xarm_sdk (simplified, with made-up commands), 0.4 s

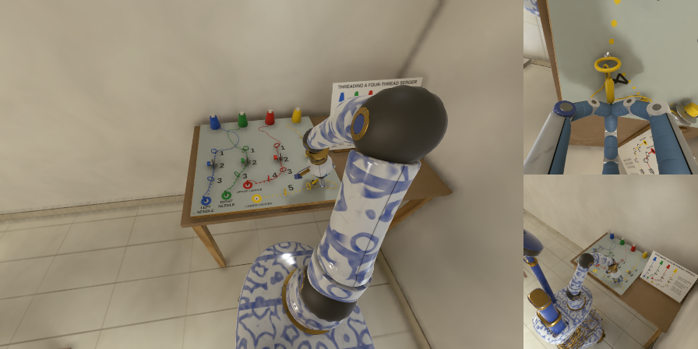R 452 -153 819, 11 -35 -93, 97 -18 19, 0, tips 0 -7 133, 7 5 133, -6 4 132. Base. Head -6 51. Camera 15 142 1427, 62 -7 -78, -11 -99 0
arm.set_servo_cartesian([452.3, -153.1, 819.2, 168.7, 18.7, 75.8])
arm.set_gripper_position(0)
arm.move_thumb(0.0, -6.5, 133.0)
arm.move_index(7.2, 4.5, 133.1)
arm.move_middle(-6.5, 4.1, 132.3)
base.move(0.0, 0.0, 0.0)
head.move(-6.5, 51.4)

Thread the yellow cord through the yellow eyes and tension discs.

arm.set_servo_cartesian([449.1, -142.9, 815.1, 169.1, 17.7, 76.5])
arm.move_thumb(0.0, -4.1, 130.8)
arm.move_index(3.3, 1.7, 130.1)
arm.move_middle(-3.0, 1.4, 129.8)
base.move(0.0, -0.1, 0.0)
head.move(-6.4, 51.4)
